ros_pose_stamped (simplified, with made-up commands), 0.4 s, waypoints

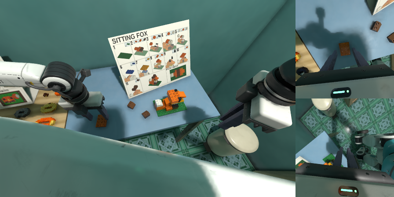R 314 -204 171, 1 1 -100, -95 31 0, 17. L 285 276 46, 0 0 -100, 25 -97 0, 64. Head 12 57. Camera 138 15 508, 53 11 -84, 21 -98 0
right_pose: {position: {x: 0.3144, y: -0.2042, z: 0.1711}, orientation: {x: -0.588, y: 0.809, z: 0.000, w: 0.004}}
right_gripper: {position: 0.0166}
left_pose: {position: {x: 0.2854, y: 0.2759, z: 0.0464}, orientation: {x: 0.992, y: 0.126, z: 0.001, w: 0.000}}
left_gripper: {position: 0.0635}
head: {pan: 0.209, tilt: 0.995}

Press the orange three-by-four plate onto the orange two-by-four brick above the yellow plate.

right_pose: {position: {x: 0.3005, y: -0.2200, z: 0.1682}, orientation: {x: -0.588, y: 0.809, z: 0.001, w: 0.000}}
left_pose: {position: {x: 0.2853, y: 0.2759, z: 0.0464}, orientation: {x: 0.992, y: 0.126, z: 0.001, w: -0.001}}
